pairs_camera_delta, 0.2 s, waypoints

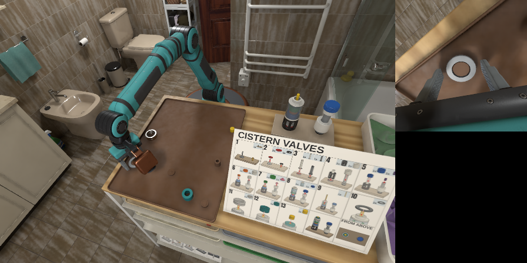R -265 124 889, 11 66 74, 66 -61 44, 70. Base. Camera 737, -11 -66 -74

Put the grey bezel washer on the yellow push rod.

position x=+1 y=+0 z=+0 grip=-28 | base forward=+0 left=+0 turn_left=+0.0
